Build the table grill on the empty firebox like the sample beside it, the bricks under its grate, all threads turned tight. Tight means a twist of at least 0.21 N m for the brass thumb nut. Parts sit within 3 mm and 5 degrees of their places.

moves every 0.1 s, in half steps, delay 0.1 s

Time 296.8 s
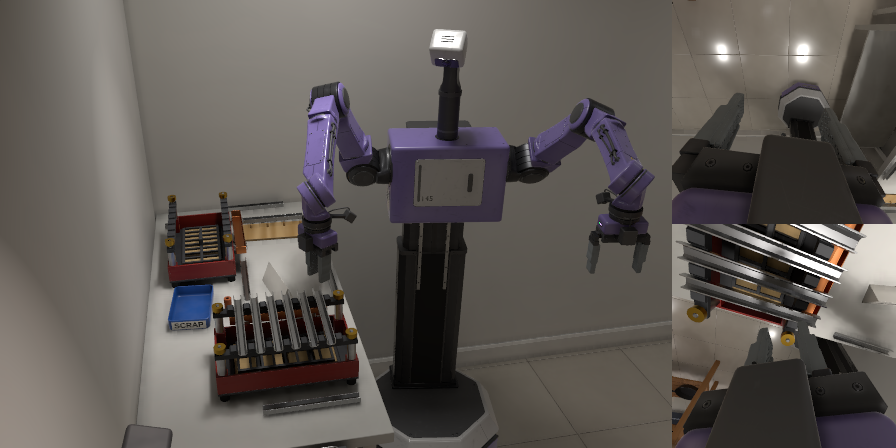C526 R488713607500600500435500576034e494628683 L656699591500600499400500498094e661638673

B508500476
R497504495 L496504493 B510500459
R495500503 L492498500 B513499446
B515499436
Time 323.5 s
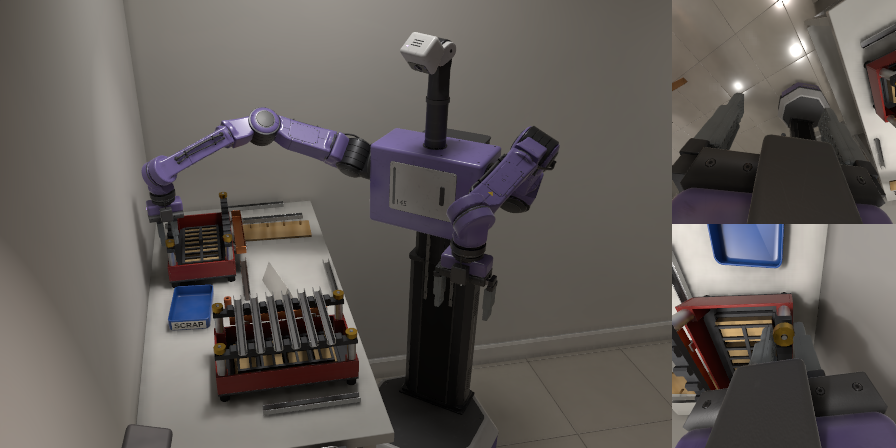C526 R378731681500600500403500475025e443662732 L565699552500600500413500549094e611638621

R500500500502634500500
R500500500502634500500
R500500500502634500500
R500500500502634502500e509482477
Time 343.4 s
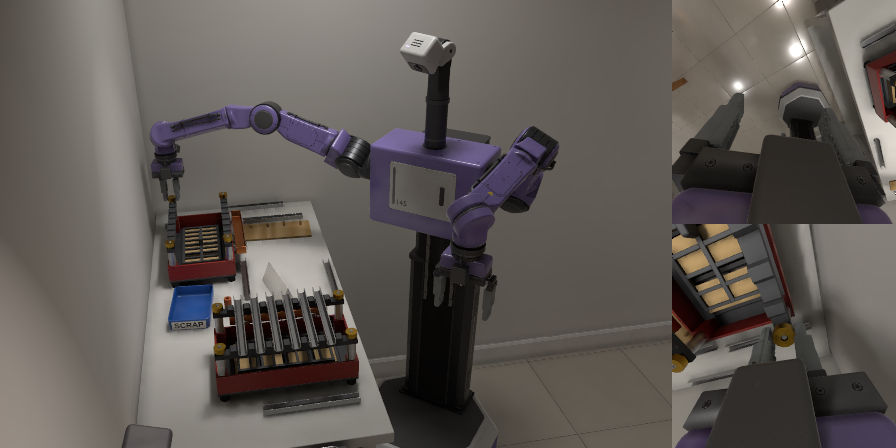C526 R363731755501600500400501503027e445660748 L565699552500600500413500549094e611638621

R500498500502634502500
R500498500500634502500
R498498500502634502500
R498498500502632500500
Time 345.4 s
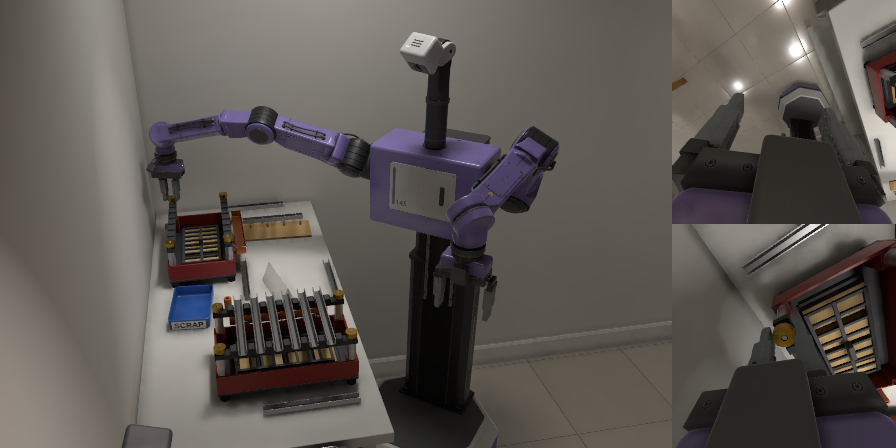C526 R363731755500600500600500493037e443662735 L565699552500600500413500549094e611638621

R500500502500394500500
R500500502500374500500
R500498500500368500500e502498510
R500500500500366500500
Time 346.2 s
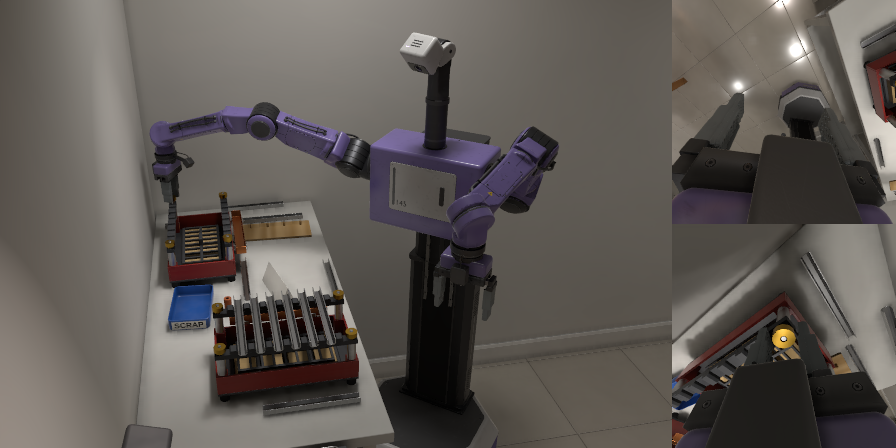C526 R363731755500600500514500599034e444660739 L565699552500600500413500549094e611638621

R500500500500368500500
R500498500498368500500
R500498500498368500500
R500498500500366500500
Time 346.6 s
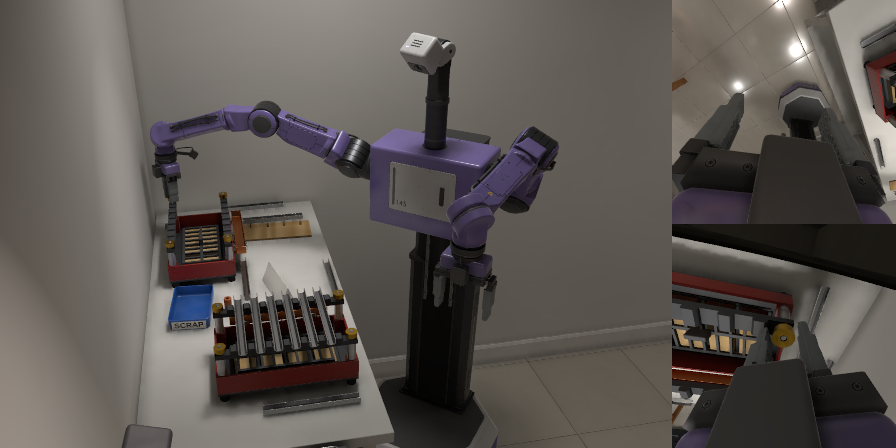C526 R363731755500600500436500577034e444659743 L565699552500600500413500549094e611638621

R500500500500366500500
R500500500500366500500
R500500500500366500500
R500500500500368500500
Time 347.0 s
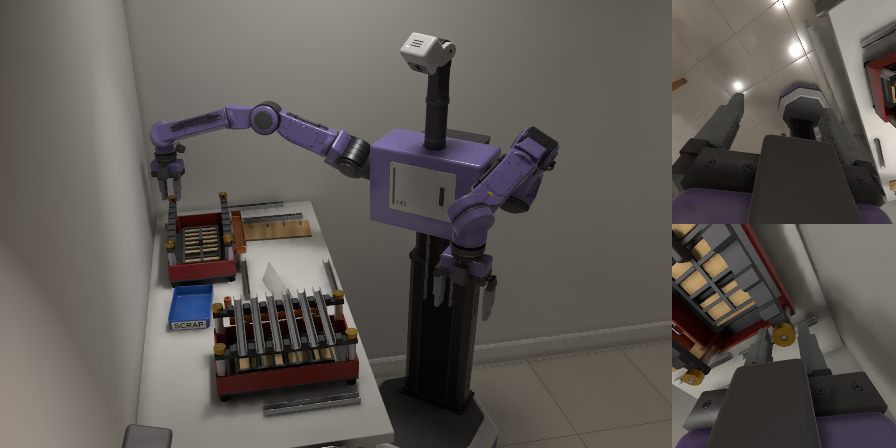C526 R363731755500600500400500503034e445660747 L565699552500600500413500549094e611638621

R500498500500376500500
R502500500500414500500
R500498500500458500500
hold
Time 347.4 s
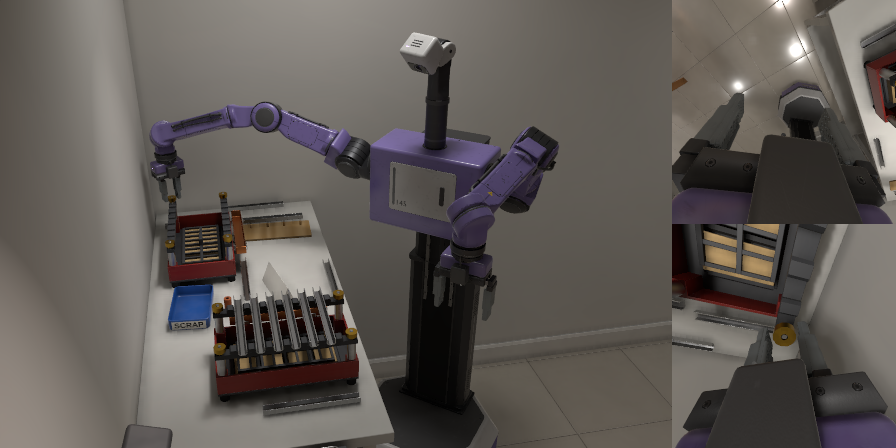C526 R363731755500600500420500439034e445661751 L565699552500600500413500549094e611638621

R500500500
hold
R500500500500502500466
R500500500500516500500
R502500500500536500500
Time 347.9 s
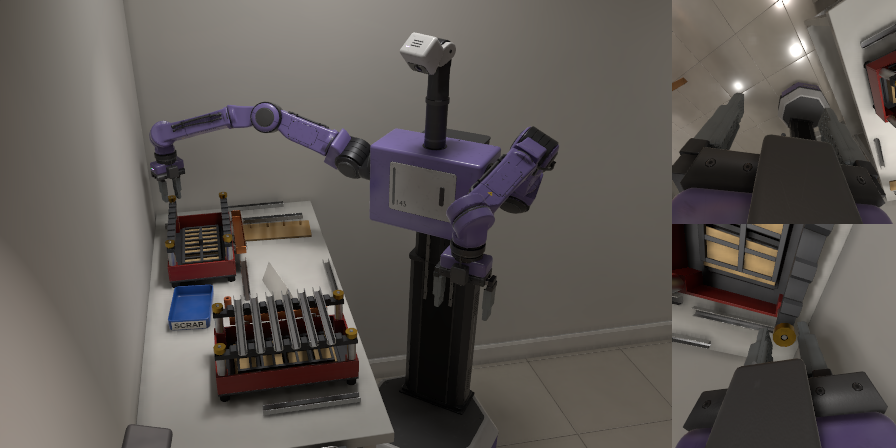C526 R363731755500600501421501438027e445661751 L565699552500600500413500549094e611638621

R502500500500572500500
R500500500500604500500
R500500500500626500500
R500500500500632500500
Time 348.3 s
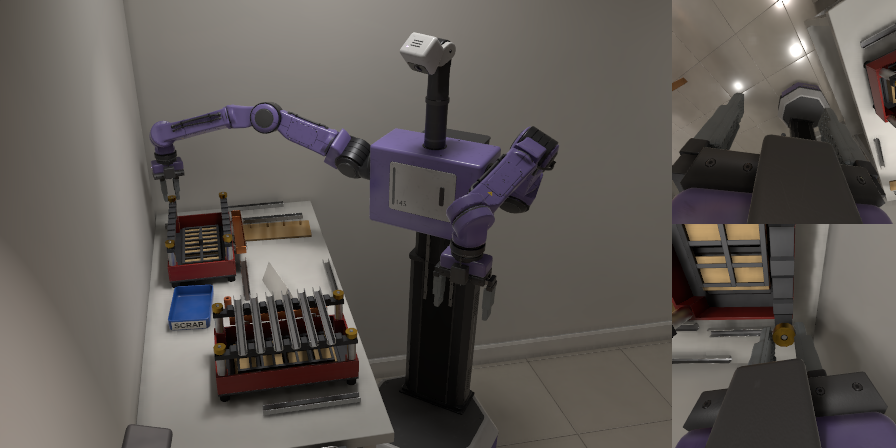C526 R363731755500600500404500473027e445661750 L565699552500600500413500549094e611638621

R500500500502634500500
R500500500502634500500
R500500500502634500500e497498470
R498500500502632502500
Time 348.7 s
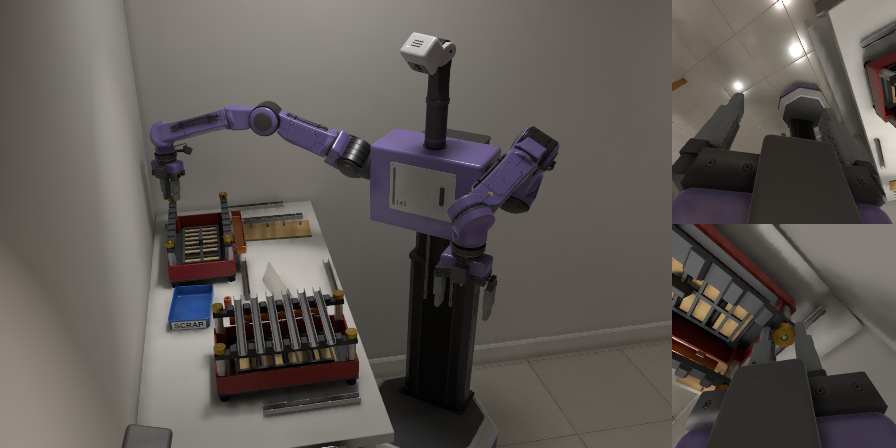C526 R363731755501600500415501553027e444660746 L565699552500600500413500549094e611638621

R498500500502632502500
R498498500502634502500
R498498502500634500500
R498498502502634500500
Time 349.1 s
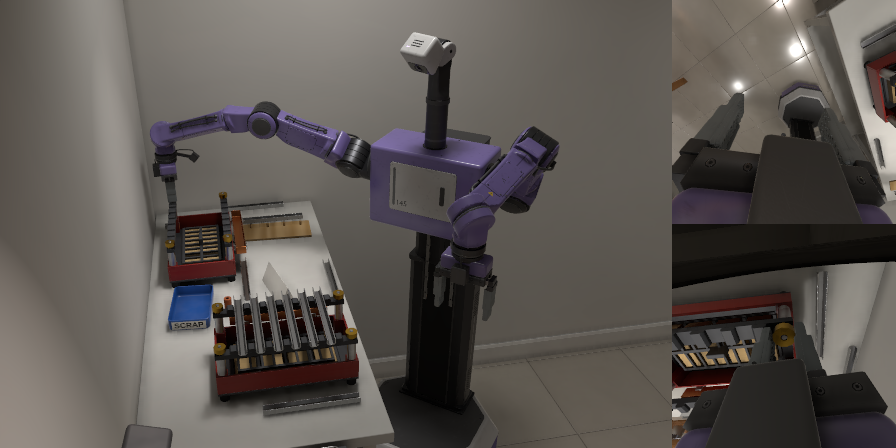C526 R363731755500600500483500599027e444660741 L565699552500600500413500549094e611638621

R498498502502634502500
R498498502502634502500
R498498502502632502500
R498498502502632500500
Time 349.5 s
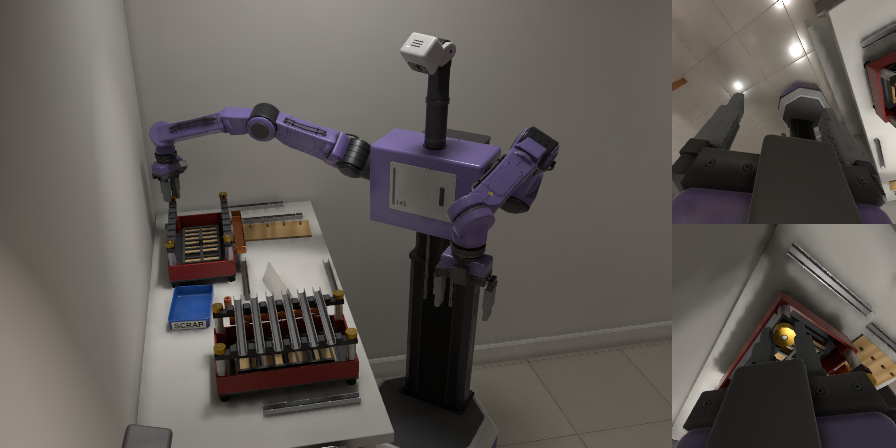C526 R363731755500600500562500578027e444660738 L565699552500600500413500549094e612638621

R499498504502634500500
R499498504502626500500
R499498504502586500500
R499498504502542500500
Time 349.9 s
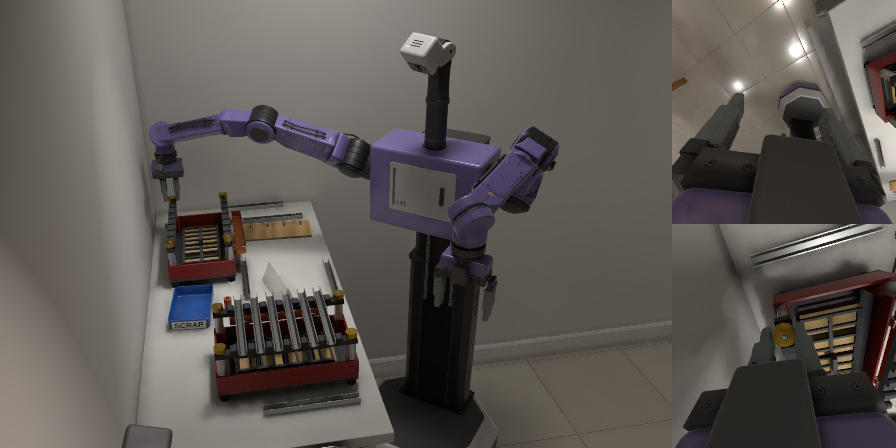C526 R363731754500600499600500507027e443661736 L565699552500600500413500549094e612638621

hold
hold
hold
R501498504502484500510
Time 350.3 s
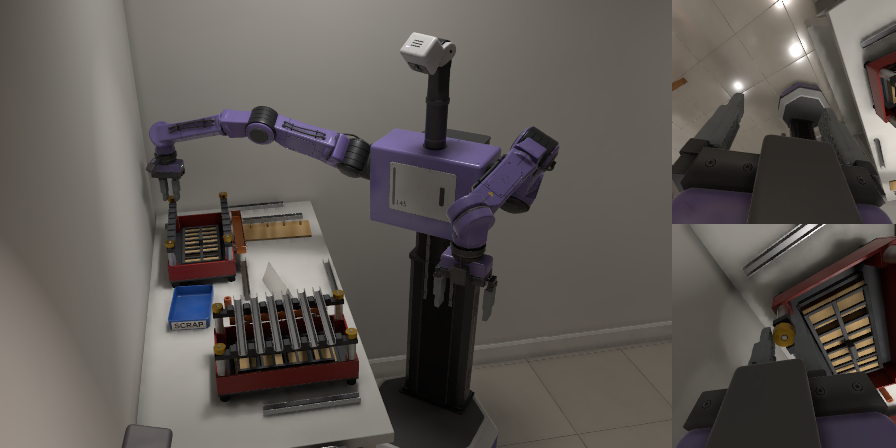C526 R363731754500600500599500488027e443662735 L565699552500600500413500549094e611638621

R501498504502462500507
R500500502500426500500e500500500
R500500502500394500500
R500500500500374500500
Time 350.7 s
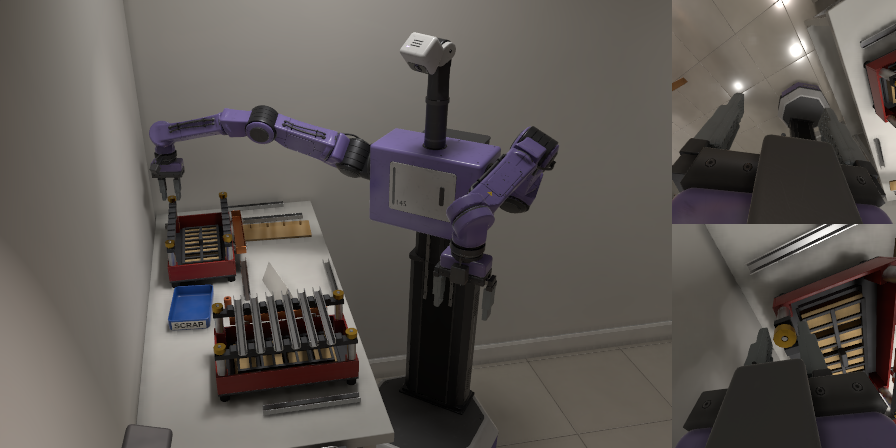C526 R363731755500600500600500509034e443661736 L565699552500600500413500549094e611638621

R500500500500368500500
R502500500500366500500
R502500500500366498500
R502498500500366498500
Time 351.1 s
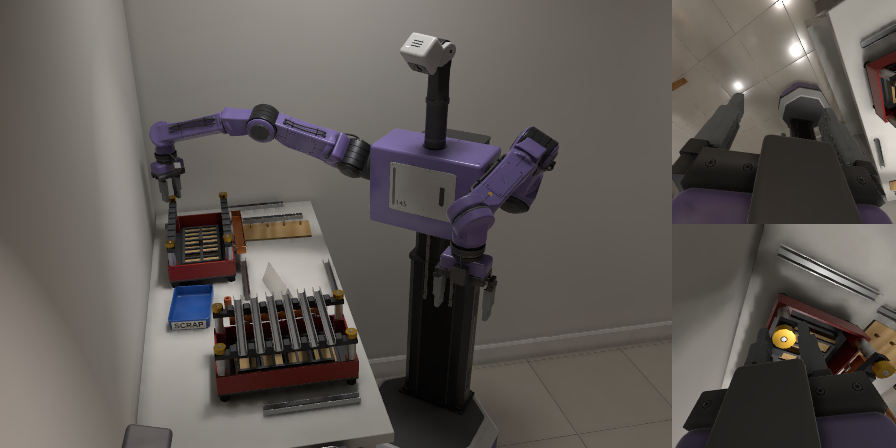C526 R363731755500600501562500578034e443660738 L565699552500600500413500549094e611638621

R500500500500366498500
R500498500498366500500
R500500500498368500500
R500500500498368500500
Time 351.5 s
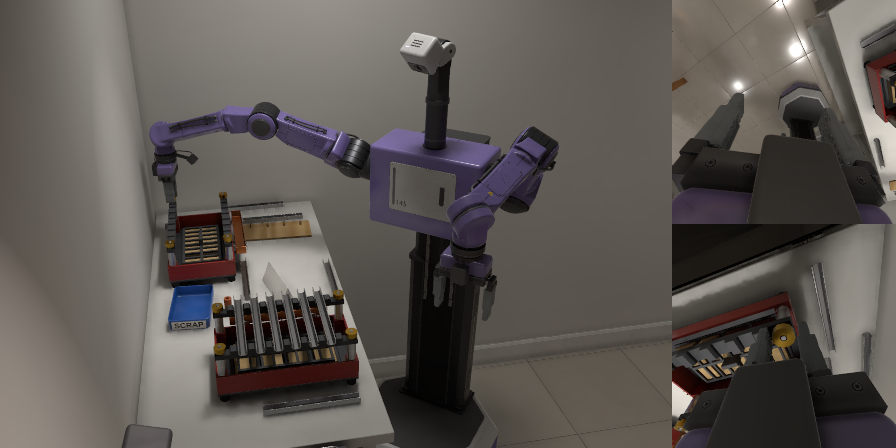C526 R363731755501600501483500598034e444660741 L565699552500600500413500549094e611638621

R500500500500368500500
R500498500500366500500e501500514
R500500500500366500500
R500498500500366500500
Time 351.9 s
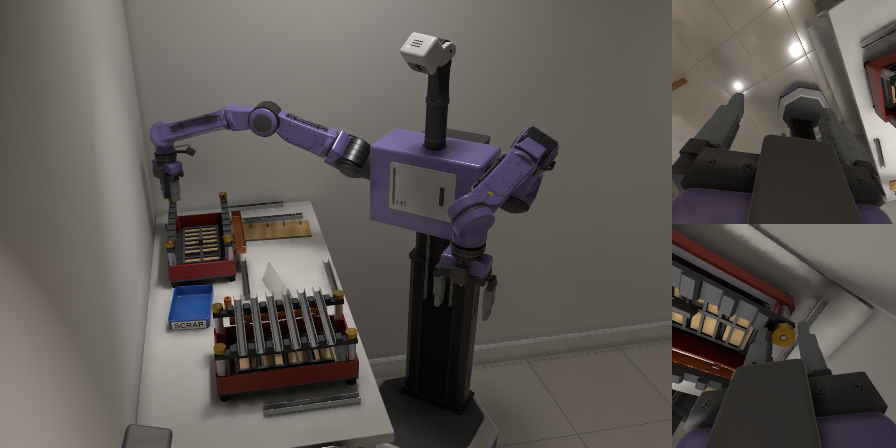C526 R363731755500600500415500553034e444660745 L565699552500600500413500549094e611638621

R500500500500366500500
R502498500500366500500
R502500500498374500500
R500500500498414500500
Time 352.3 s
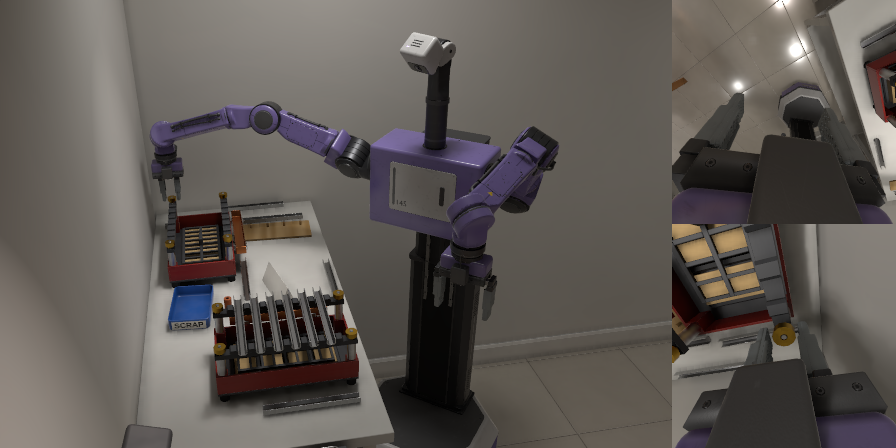C526 R363731755500600501404500472034e445660749 L565699552500600500413500549094e611638621

R500500500500458500500
hold
hold
hold
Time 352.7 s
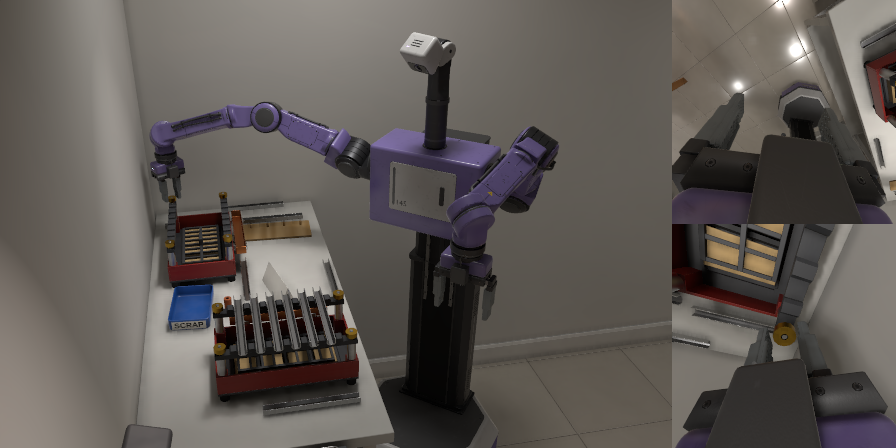C526 R363731755500600500422500437034e445661751 L565699552500600500413500549094e611638621

R500500500500518500466
R500500500500538500500
R500500500500574500500
R500500500500604500500
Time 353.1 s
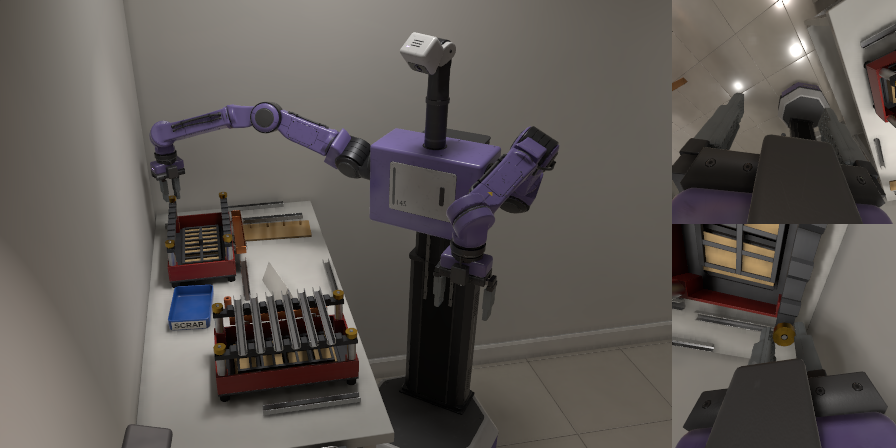C526 R363731755500600500416500445027e445661750 L565699552500600500413500549094e611638621

R500500500500626500500
R500500500500632500500
R500500500502634500500
R500500500502634500500
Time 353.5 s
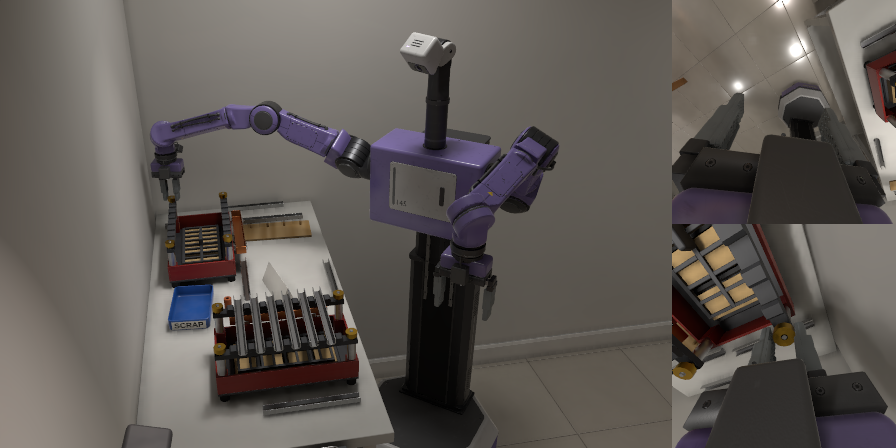C526 R363731755500600500401500514027e445660747 L565699552500600500413500549094e611638621

R500500502502634500500
R500500502500634500500
R498500502502634500500
R498500502502632500500
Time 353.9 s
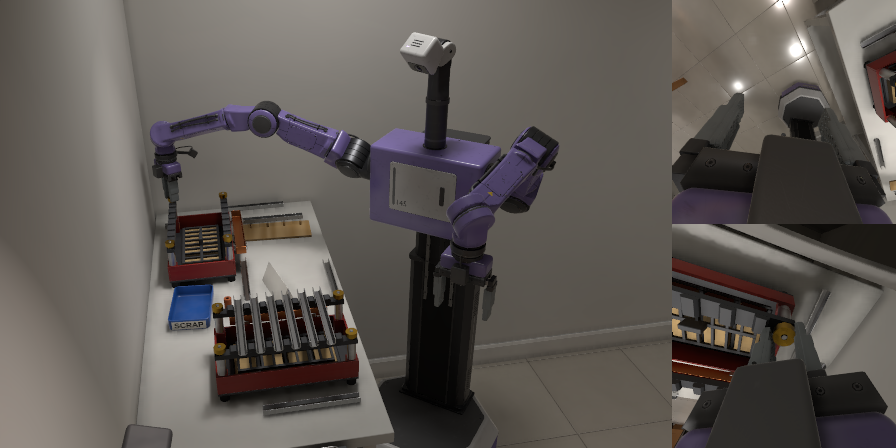C526 R363731755500600500444500583027e444660743 L565699552500600500413500549094e611638621

R498500502502632500500
R498500502502634502500
R498500502502634502500
R498500502502634502500
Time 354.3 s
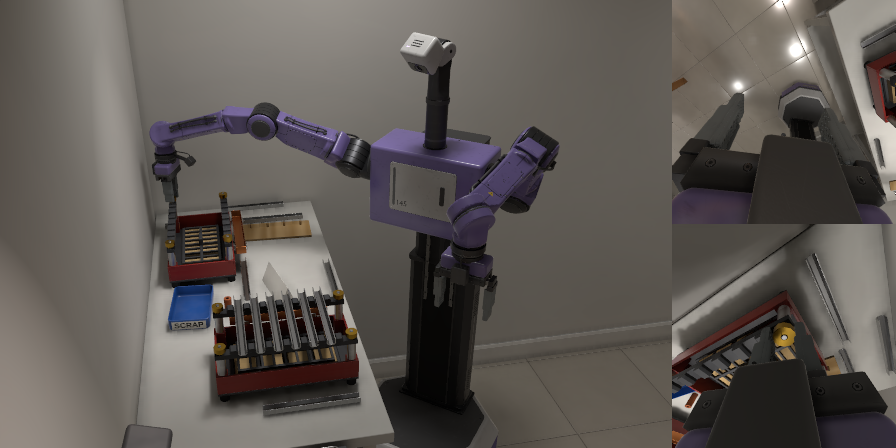C526 R363731755501600500525500597027e444660740 L565699552500600500413500549094e611638621

R498500502502632500500
R498500502502634500500
R499500504502634500500e497508478
R499500504502626500500
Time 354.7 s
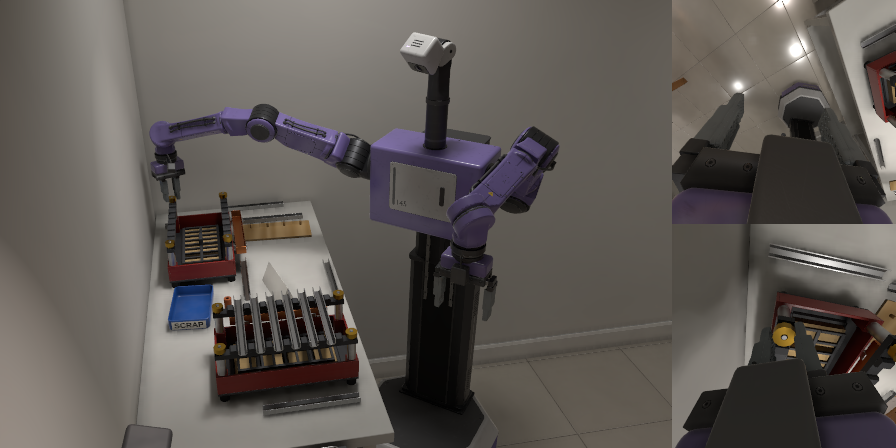C526 R363731755500600500589500546027e443661737 L565699552500600500413500549094e611638621

R499500504502586500500
R499500504502542500500
hold
hold
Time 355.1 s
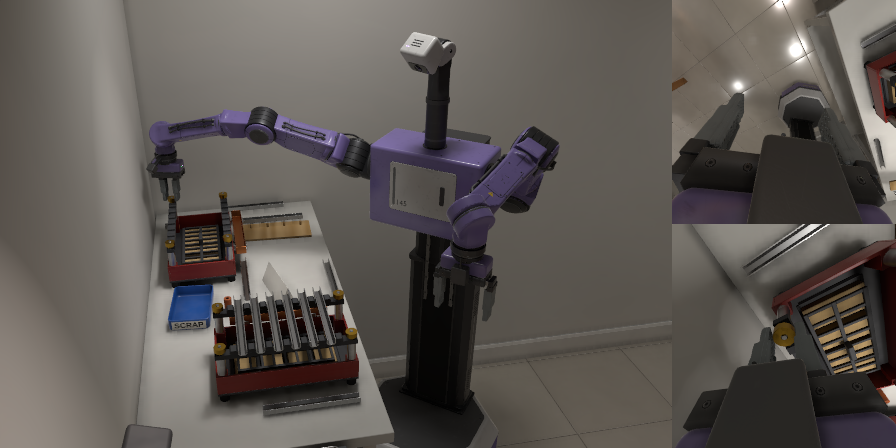C526 R363731755500600500599500489027e443662735 L565700552500600500413500549094e611638621

hold
R501500504502484500510
R501500504502462500507
R501500504500426500500
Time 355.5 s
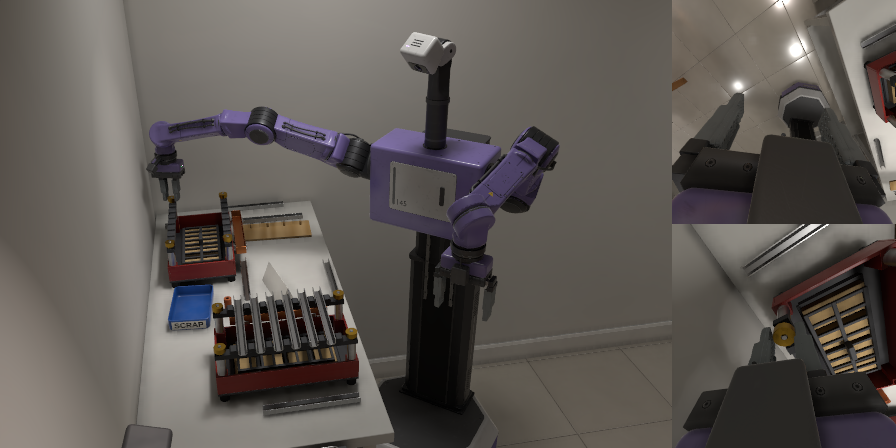C526 R363731755500600500600500493036e443662735 L565699552500600500413500549094e611638621

R500500500500394500500
R500498500500374500500
R500498500500366500500
R500498500500366500500
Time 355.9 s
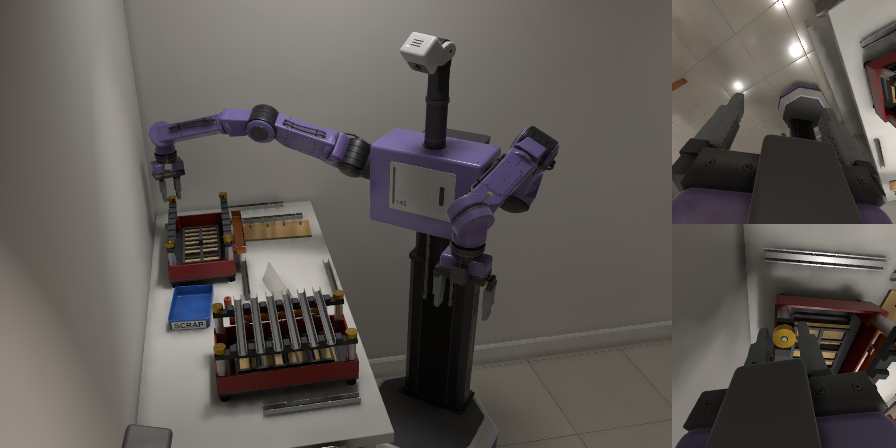C526 R363731755500600500584500555034e443661736 L565699552500600500413500549094e611638621

R500500500500366500500
R502500500500368500500
R502500500500368498500e501500512
R502500500500366498500
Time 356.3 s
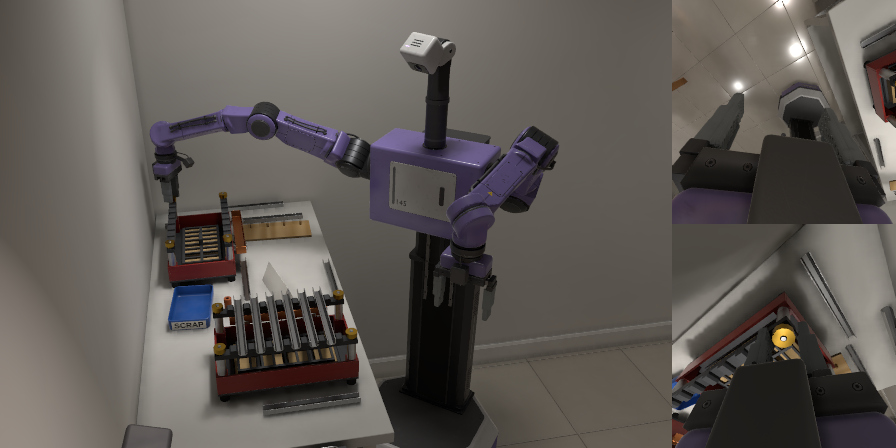C526 R363731755500600500515500599034e444660740 L565699552500600500413500549094e611638621

R500500500500366498500
R500500500498366500500
R500498500498366500500
R500498500500366500500
